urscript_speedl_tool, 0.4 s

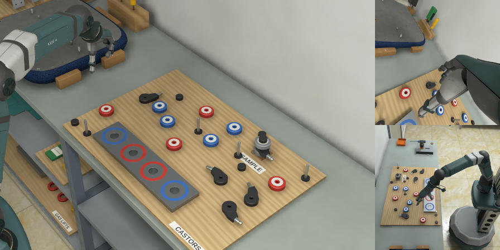R -260 1022 1469, -1 100 0, 40 0 91, 81, tips 15 -12 123, 18 106 124, 4 63 111. Base. Camera 1264, 0 66 75, 100 0 0

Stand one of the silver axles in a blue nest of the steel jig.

speedl(in_tool([0.000, 0.000, 0.000, 0.00, 0.00, 0.00]), a=5)
rq_move(64)
set_thumb([0.000, 0.000, 0.000])
set_index([0.000, 0.000, 0.000])
set_middle([0.004, -0.008, -0.030])
set_base([0.000, 0.000, 0.000])
